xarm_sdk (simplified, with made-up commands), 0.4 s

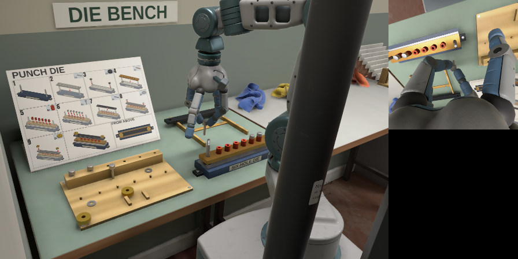R 435 44 141, 0 0 -100, 75 66 0, 10, tips 0 -15 157, 102 0 153, 0 15 157, -97 0 156. Base. Camera -296 411 514, 81 -37 -44, -40 -92 4
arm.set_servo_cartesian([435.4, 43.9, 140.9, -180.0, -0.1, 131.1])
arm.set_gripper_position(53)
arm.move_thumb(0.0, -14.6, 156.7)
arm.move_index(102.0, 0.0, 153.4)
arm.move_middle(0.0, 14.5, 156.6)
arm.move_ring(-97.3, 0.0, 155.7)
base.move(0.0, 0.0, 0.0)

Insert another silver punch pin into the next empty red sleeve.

arm.set_servo_cartesian([414.5, -61.1, 133.7, -179.6, 0.2, 129.6])
arm.set_gripper_position(0)
arm.move_thumb(0.0, -7.9, 153.6)
arm.move_index(97.0, 0.0, 155.7)
arm.move_middle(0.0, 3.9, 151.0)
arm.move_ring(-96.9, 0.0, 155.9)
base.move(-0.1, 0.0, 0.0)
